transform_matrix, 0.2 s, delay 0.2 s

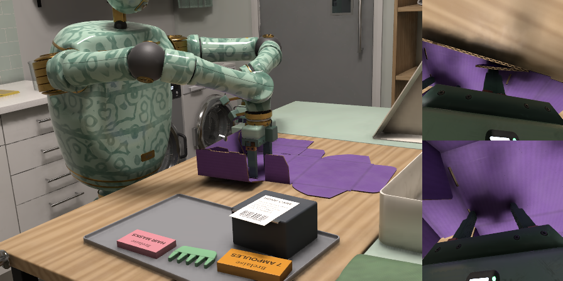R 551 9 15, 1 0 -100, -10 100 0, 76. L 443 129 25, 2 -19 -98, -10 98 -20, 0. Base. Camera 1247 -1114 459, -58 77 -26, 80 59 -6
right matrix: -0.995 -0.099 0.008 0.551 -0.099 0.995 0.000 0.009 -0.008 -0.001 -1.000 0.015; gripper: 0.076
left matrix: -0.995 -0.103 0.017 0.443 -0.104 0.975 -0.195 0.129 0.003 -0.195 -0.981 0.025; gripper: 0.000
base: 0.000 0.000 0.000

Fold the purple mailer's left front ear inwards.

right matrix: -0.995 -0.100 0.005 0.551 -0.100 0.995 -0.008 0.008 -0.004 -0.009 -1.000 0.005
left matrix: -0.995 -0.099 -0.002 0.466 -0.099 0.993 -0.065 0.162 0.009 -0.064 -0.998 0.031
